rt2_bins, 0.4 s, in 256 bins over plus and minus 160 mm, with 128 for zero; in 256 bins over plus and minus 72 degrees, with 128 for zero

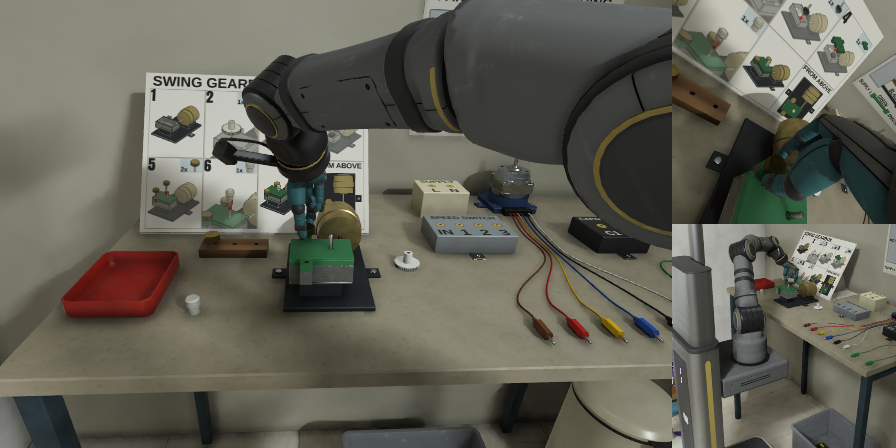R 468 318 939, -1 0 -100, 94 -34 0, 10, tips 13 22 104, 14 53 105, 6 36 56. Base. Camera -33 319 1179, 90 -8 -42, -7 -100 4

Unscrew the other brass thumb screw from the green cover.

0 127 128 128 128 128 210 255 128 128 128 128 128 128 128 129 126 128 128 128
